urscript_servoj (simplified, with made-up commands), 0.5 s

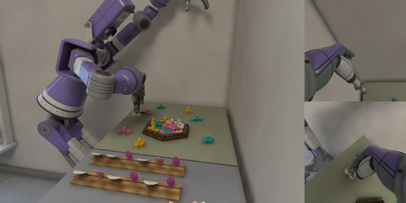R joints 103 60 -88 137 87 -52 -21, 321 -70 861, 0 0 -100, -6 100 0, 8, tips 15 35 125, 24 58 126, 6 59 125, -10 41 60. L joints 157 6 -40 28 42 -98 30, 634 136 1399, 22 -21 -95, -96 -22 -17, 96, tips 15 12 123, 21 -106 124, 4 -106 125, -13 -107 122. Torso joints 369. Base. Camera 507 -1271 1251, -8 96 -27, 100 9 1
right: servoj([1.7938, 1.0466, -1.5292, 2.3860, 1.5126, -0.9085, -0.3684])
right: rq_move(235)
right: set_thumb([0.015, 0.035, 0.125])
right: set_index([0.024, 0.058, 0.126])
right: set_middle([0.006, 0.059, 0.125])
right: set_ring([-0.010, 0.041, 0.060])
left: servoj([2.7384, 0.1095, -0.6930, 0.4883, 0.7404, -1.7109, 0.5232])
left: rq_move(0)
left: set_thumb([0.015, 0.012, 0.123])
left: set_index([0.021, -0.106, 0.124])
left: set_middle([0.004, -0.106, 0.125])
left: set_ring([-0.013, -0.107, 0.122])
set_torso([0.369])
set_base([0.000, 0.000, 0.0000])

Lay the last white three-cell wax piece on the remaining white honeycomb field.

right: servoj([1.8499, 1.1179, -1.4400, 2.2829, 1.7022, -0.9739, -0.4873])
right: rq_move(255)
right: set_thumb([0.016, 0.043, 0.123])
right: set_index([0.023, 0.054, 0.125])
right: set_middle([0.006, 0.057, 0.124])
right: set_ring([-0.010, 0.042, 0.059])
left: servoj([2.7387, 0.1089, -0.6931, 0.4867, 0.7402, -1.7101, 0.5228])
